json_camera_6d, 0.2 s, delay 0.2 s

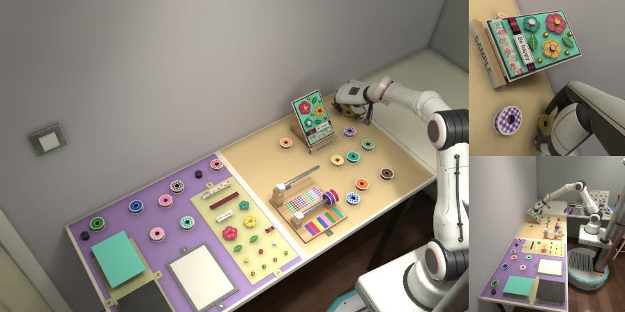R 459 -176 1871, 23 34 91, -82 -44 37, 34, tips 21 28 176, 22 105 178, 9 62 105, -14 57 94, -30 56 84. Base. Camera 2147, 0 -64 -77
{"arm": {"position": [0.459, -0.176, 1.871], "rotation": [-0.525, 0.832, -0.179, -0.820, -0.439, 0.367], "gripper": 0.034, "thumb": [0.021, 0.028, 0.176], "index": [0.022, 0.105, 0.178], "middle": [0.009, 0.062, 0.105], "ring": [-0.014, 0.057, 0.094], "little": [-0.030, 0.056, 0.084]}, "base": [0.000, 0.000, 0.000]}

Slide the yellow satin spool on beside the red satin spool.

{"arm": {"position": [0.460, -0.178, 1.872], "rotation": [-0.524, 0.832, -0.182, -0.822, -0.437, 0.366], "gripper": 0.028, "thumb": [0.021, 0.033, 0.176], "index": [0.021, 0.102, 0.178], "middle": [0.009, 0.062, 0.105], "ring": [-0.014, 0.057, 0.094], "little": [-0.030, 0.056, 0.084]}, "base": [0.000, 0.000, 0.000]}
